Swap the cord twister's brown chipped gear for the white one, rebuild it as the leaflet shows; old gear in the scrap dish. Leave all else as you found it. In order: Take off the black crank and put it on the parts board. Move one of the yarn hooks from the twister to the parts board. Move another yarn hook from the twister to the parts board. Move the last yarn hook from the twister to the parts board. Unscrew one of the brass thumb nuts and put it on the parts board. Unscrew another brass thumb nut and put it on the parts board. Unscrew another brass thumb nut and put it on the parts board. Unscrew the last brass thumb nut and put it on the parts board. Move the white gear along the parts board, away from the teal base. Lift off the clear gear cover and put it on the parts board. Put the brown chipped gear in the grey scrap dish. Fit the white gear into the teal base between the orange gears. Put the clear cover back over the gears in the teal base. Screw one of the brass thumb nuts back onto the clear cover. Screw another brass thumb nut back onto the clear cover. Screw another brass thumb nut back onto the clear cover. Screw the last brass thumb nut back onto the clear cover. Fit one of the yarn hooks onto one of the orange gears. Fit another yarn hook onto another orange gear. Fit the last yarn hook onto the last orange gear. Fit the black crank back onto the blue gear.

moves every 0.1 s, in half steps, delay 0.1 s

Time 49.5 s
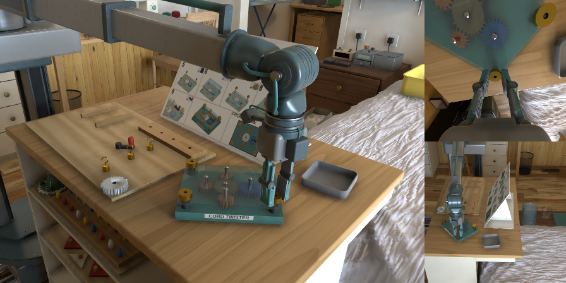C526 R531592384500600500576500565024e511533400

R500500500500356500500
R500500500500356500500
R500500500500354500500
R500500500500354500500
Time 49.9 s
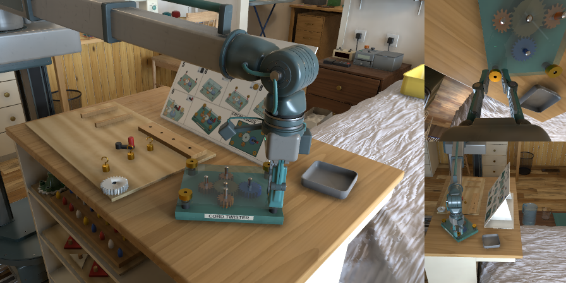C526 R531592384500600500498500600024e511533400

R500500500500354500500
R500500500500354500500
R500500500500354500500
R500500500500354500500
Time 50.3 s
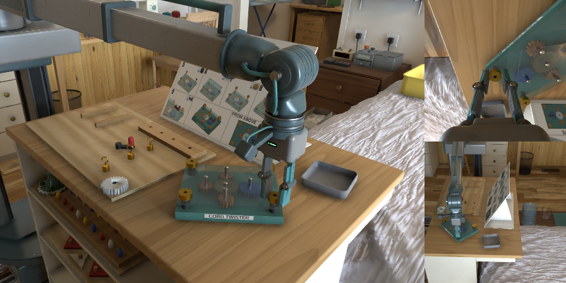C526 R531592384500600500420500560024e511533400

R500500500500370500535
R500500500500454500500
R500500500500548500500
R500500500500614500500
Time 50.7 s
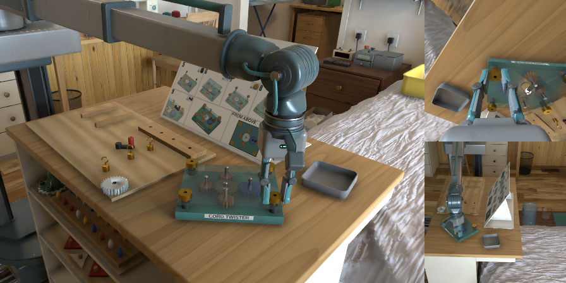C526 R531592384500600500400500493025e511533400

R500500500500638500500
R500500500500644500500
R500500500500646500500
R500500500500646500500
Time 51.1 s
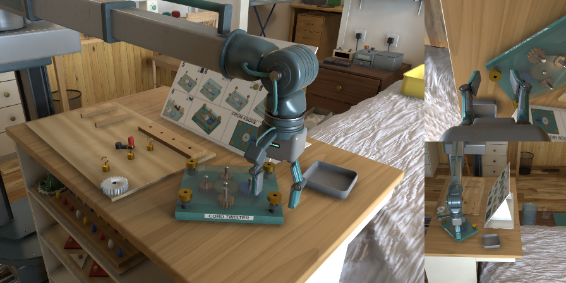C526 R531592384500600500423500563059e511533400

R500500500500646500500
R500500500500646500500
R500500500500646500500
R500500500500646500500
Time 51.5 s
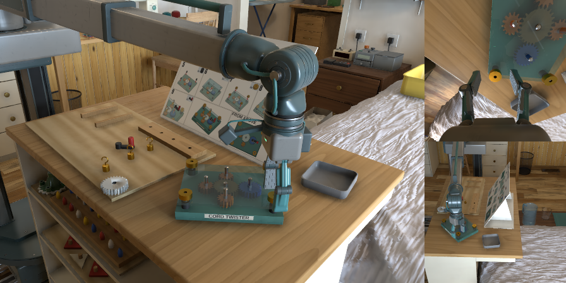C526 R531592384500600500502500600059e511533400

R500500500500646500500
R500500500500646500500
R500500500500646500500
R500500500502644499500
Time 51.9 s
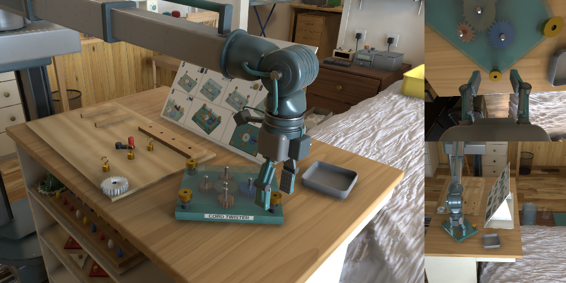C526 R531592384500600499579500561059e512533400

R500500500502644499500
R500500500500646500500
R500500500500646500500
R500500500500646500500
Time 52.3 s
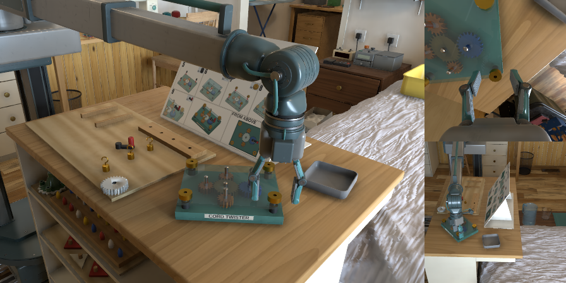C526 R531592384500600500597500476059e512533400

R500500500500646500500
R500500500500646500500
R500500500500646500460
R500500500500644500460
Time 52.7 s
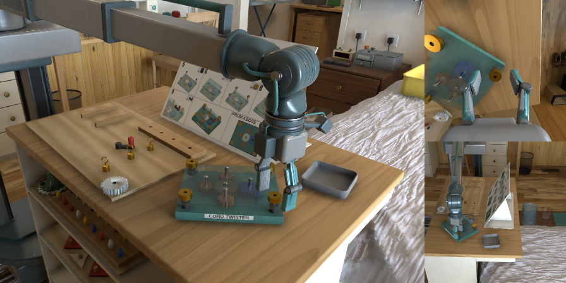C526 R531592384500600500542500409059e512533400

R500500500500636500460
R500500500500596500460
R500500500500550500460
R500500500500516500472
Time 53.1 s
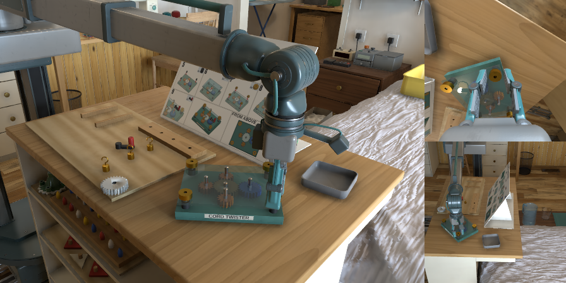C526 R531592384500600500464500407028e511533400

hold
hold
hold
hold
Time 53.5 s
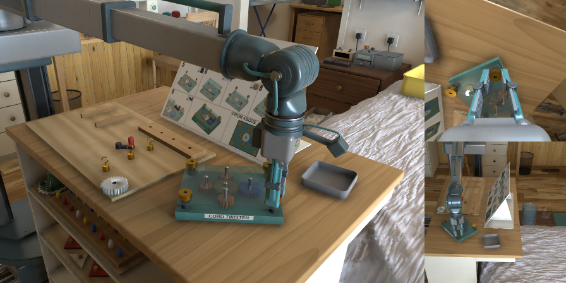C526 R531592384500600500457500410023e511533400

R500500500500450500500
R500500500500400500500
R500500500500366500500
R500500500500356500500
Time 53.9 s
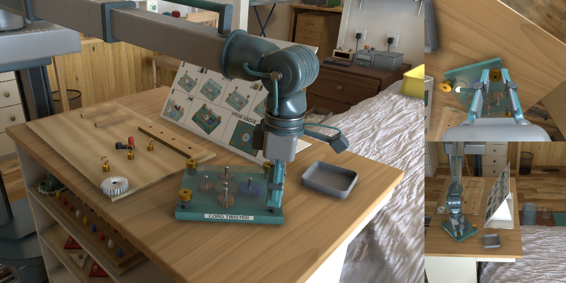C526 R531592384500600500482500402023e512533400

R500500500500354500500
R500500500500354500504
R500500500500354500500
R500500500500354500500
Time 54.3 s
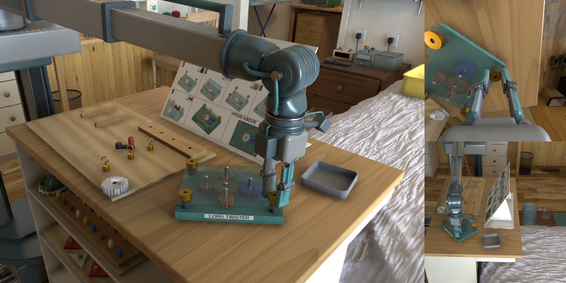C526 R531592384500600500565500424023e512533400

R500500500500354500500
R500500500500354500500
R500500500500354500500
R500500500500354500500
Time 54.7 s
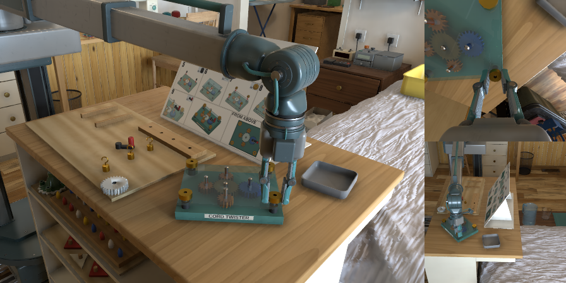C526 R531592384500600500600500503023e512533400

R500500500500354500500
R500500500500354500500
R500500500500354500500
R500500500500354500500
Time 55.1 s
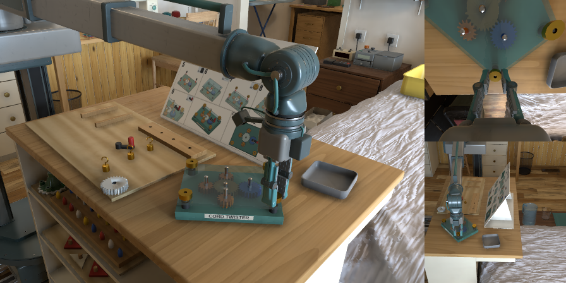C526 R531592384500600500560500580023e512533400

R500500500500354500500
R500500500500356500500
R500500500500356500500
R500500500500354500500
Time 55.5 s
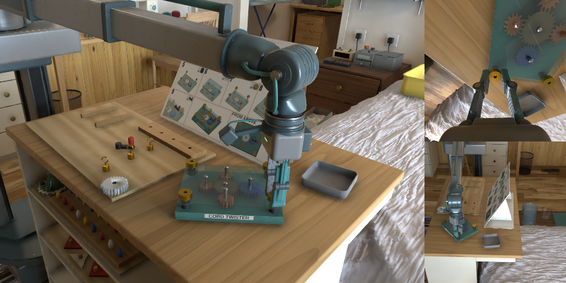C526 R531591384500600500475500597023e511533400

R500500500500354500500
R500500500500354500500
R500500500500354500500
R500500500500370500537
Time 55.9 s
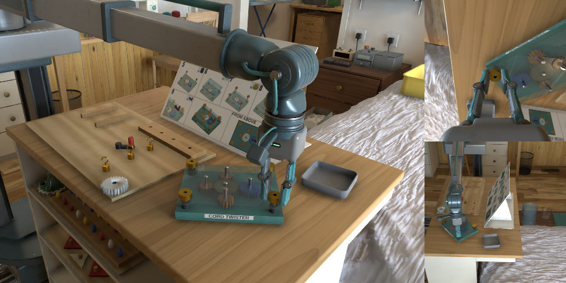C526 R531591384500600500409500541023e511533400

R500500500500454500500
R500500500500548500500
R500500500500614500500
R500500500500638500500
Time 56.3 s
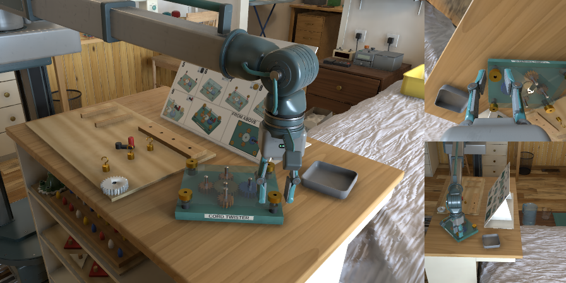C526 R531591384500600500400500505044e511533400

R500500500500644500500
R500500500500646500500
R500500500500646500500
R500500500500646500500
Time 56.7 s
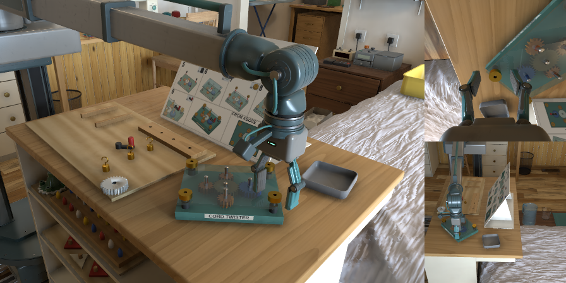C526 R531591384500600500430500572060e511533400

R500500500500646500500
R500500500500646500500
R500500500500646500500
R500500500500646500500
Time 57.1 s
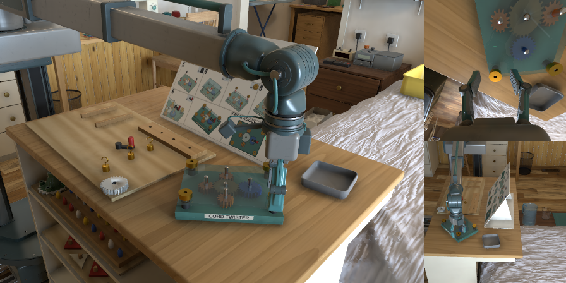C526 R531591384500600499524500597060e511533400

R500500500500646500500
R500500500499644498500
R500500500499644498500
R500500500501646497500
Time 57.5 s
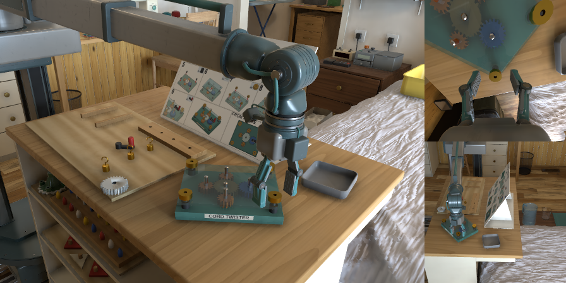C526 R531591384500600499591500542060e512533400

R500500500502646499500
R500500500502646499500
R500500500500646500500
R500500500500646500500
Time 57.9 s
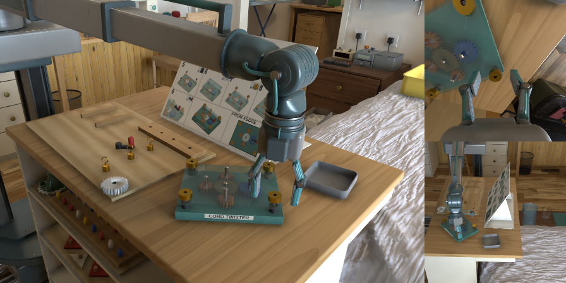C526 R531591384500600500589500455060e511533400

R500500500500646500500
R500500500500644500460
R500500500500644500460
R500500500500638500460
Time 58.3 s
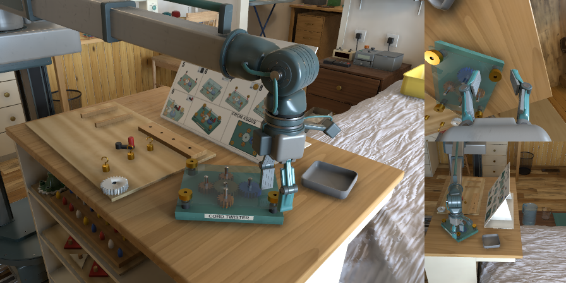C526 R531591384500600500531500405060e511533400

R500500500500596500460
R500500500500548500460
R500500500500516500467
hold
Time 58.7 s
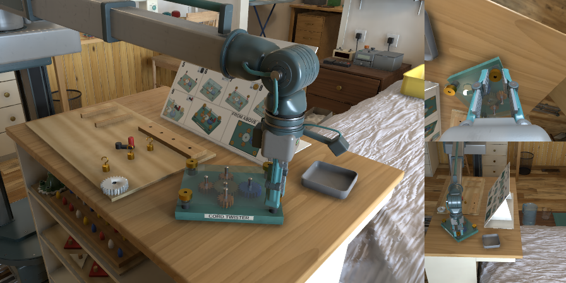C526 R531591384500600500459500409025e512533400

hold
hold
hold
R500500500500450500500
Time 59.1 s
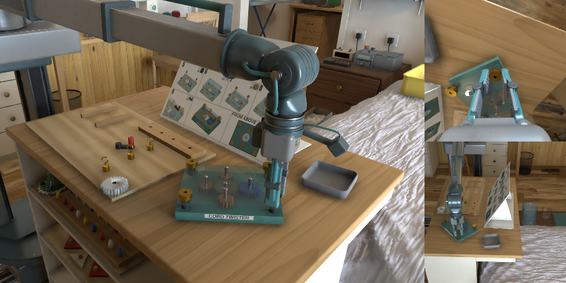C526 R531591384500600500457500410025e512533400

R500500500500400500500
R500500500500366500500
R500500500500360500500
R500500500500358500500
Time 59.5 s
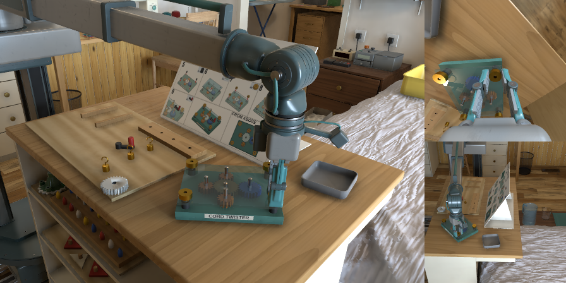C526 R531591384500600500503500400025e512533400

R500500500500356500500
R500500500500356500500
R500500500500356500500
R500500500500356500500
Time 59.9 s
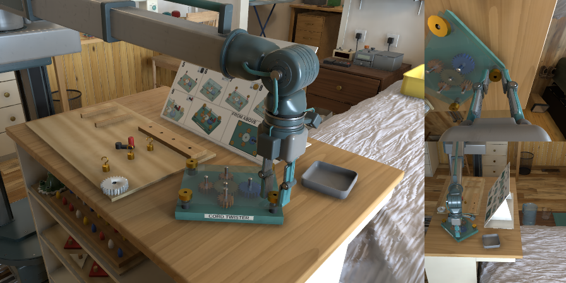C526 R531591384500600500579500438025e511533400

R500500500500356500500
R500500500500356500500
R500500500500356500500
R500500500500356500500
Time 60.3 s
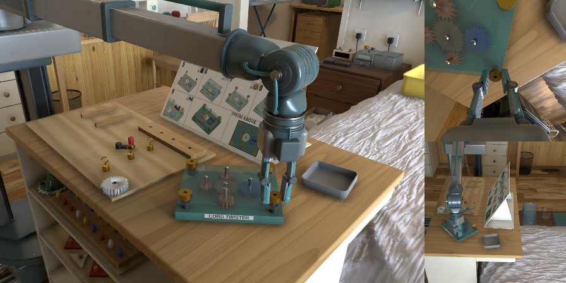C526 R531591384500600500598500522025e511533400

R500500500500356500500
R500500500500356500500
R500500500500358500500
R500500500500358500500
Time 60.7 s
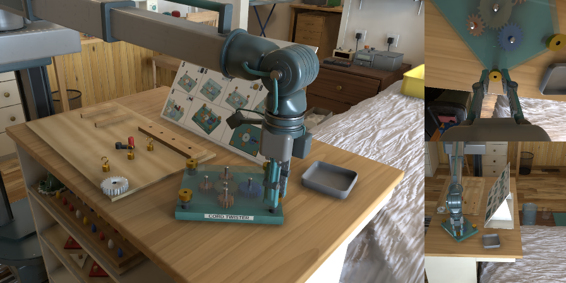C526 R531591384500600500545500589025e511533400

R500500500498356501500
R500500500500356500500
R500500500500356500500
R500500500500356500500
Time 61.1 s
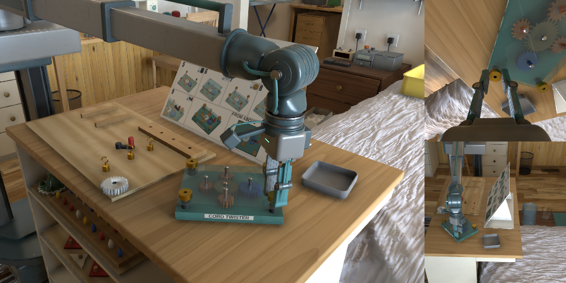C526 R531591384500600500459500591025e511533400

R500500500500356500500
R500500500500356500500
R500498500499364498500
R500496500499406498500
